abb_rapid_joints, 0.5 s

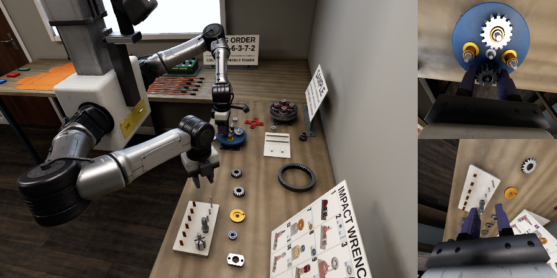R joints 120 57 -115 119 -76 83 -69, 447 -278 179, 1 0 -100, 81 59 0, 32. L joints 111 33 -122 120 96 -64 81, 433 131 75, 1 -1 -100, 0 -100 1, 43. Torso joints 426. Base. Camera 623 -770 727, -22 76 -61, 97 22 -8
T_ROB_R: MoveAbsJ [119.6,57.1,-115.2,118.6,-76.5,82.8,-69.1], vmax, fine, tool0;
T_ROB_R: g_MoveTo 32.0;
T_ROB_L: MoveAbsJ [110.8,33.4,-121.7,120.1,95.7,-64.0,80.6], vmax, fine, tool0;
T_ROB_L: g_MoveTo 42.7;
Set_torso [426.2];
Set_base [0.0,0.0,0.0];

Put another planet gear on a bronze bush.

T_ROB_R: MoveAbsJ [119.6,57.2,-115.3,118.7,-76.5,82.9,-69.1], vmax, fine, tool0;
T_ROB_L: MoveAbsJ [108.5,32.8,-123.3,119.9,92.8,-62.2,81.9], vmax, fine, tool0;
T_ROB_L: g_MoveTo 31.7;
Set_base [-0.1,0.0,0.0];
